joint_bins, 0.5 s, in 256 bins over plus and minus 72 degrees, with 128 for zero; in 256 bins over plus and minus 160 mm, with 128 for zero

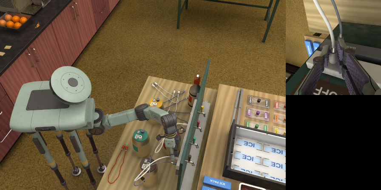R joints -1 111 56 61 83 107 129, 716 -360 385, 9 -37 -92, 33 89 -32, 15. Torso joints 540. Base. Camera 566 -1158 1822, 0 67 -75, 100 -4 -4

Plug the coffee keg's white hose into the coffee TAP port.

128 128 128 128 128 128 128 71 128 128 128 128
